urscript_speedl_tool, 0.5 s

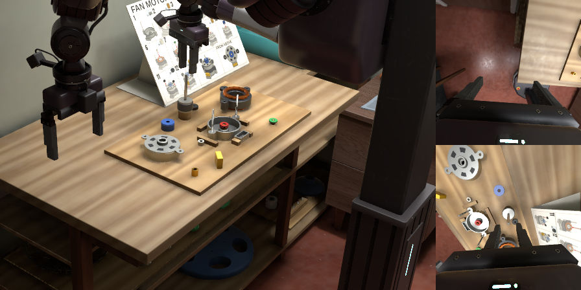R -35 787 1765, 1 100 0, -64 0 77, 33. L -231 701 1200, 0 100 0, 57 0 82, 110. Base. Camera 953, 3 50 86, 100 -6 0

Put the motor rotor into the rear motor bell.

speedl(in_tool([0.005, 0.003, 0.083, 0.00, 0.00, 0.00]), a=5) # right
rq_move(177) # right
speedl(in_tool([0.000, 0.000, 0.000, 0.00, 0.00, 0.00]), a=5) # left
rq_move(0) # left
set_base([0.000, 0.000, 0.000])
